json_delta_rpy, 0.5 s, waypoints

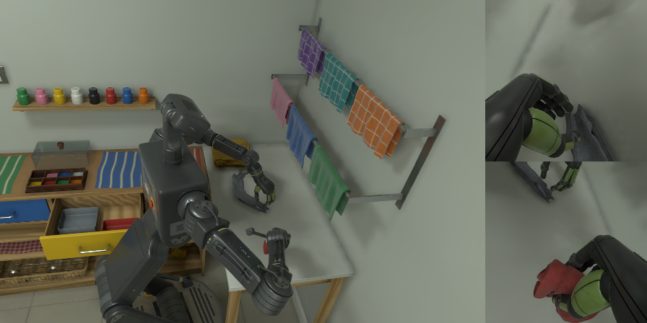R 368 -204 246, 6 6 -100, 70 71 8, 14, tips 14 26 125, 22 54 126, 4 56 126, -13 49 122, -28 50 109. L 470 73 218, -2 1 -100, -52 86 2, 29, tips 15 -25 125, 21 -69 126, 4 -69 125, -13 -69 122, -28 -72 109. Base. Camera -252 -944 1383, 40 69 -60, 90 -43 10

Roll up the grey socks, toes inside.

{"right": {"position": {"x": 0.0, "y": -0.3, "z": 0.0}, "rotation": {"roll": 0.0, "pitch": 0.0, "yaw": -0.1}, "grip": 0.01, "thumb": {"thumb_x": 1.4, "thumb_y": 4.0, "thumb_z": -1.0}, "index": {"index_x": -0.4, "index_y": -2.0, "index_z": -0.7}, "middle": {"middle_x": 0.1, "middle_y": -1.5, "middle_z": -0.7}, "ring": {"ring_x": 0.6, "ring_y": 0.4, "ring_z": -0.5}, "little": {"little_x": 0.3, "little_y": 1.8, "little_z": 0.0}}, "left": {"position": {"x": 1.0, "y": -0.8, "z": -28.2}, "rotation": {"roll": -0.7, "pitch": -0.8, "yaw": 0.0}, "thumb": {"thumb_x": -0.1, "thumb_y": 0.8, "thumb_z": -0.2}, "index": {"index_x": 0.0, "index_y": -0.9, "index_z": -0.2}, "middle": {"middle_x": 0.0, "middle_y": -0.1, "middle_z": 0.0}, "ring": {"ring_x": 0.0, "ring_y": 0.1, "ring_z": 0.0}, "little": {"little_x": 0.1, "little_y": 0.4, "little_z": 0.1}}, "base": {"forward": -0.8, "left": -0.3, "turn_left": 0.0}}
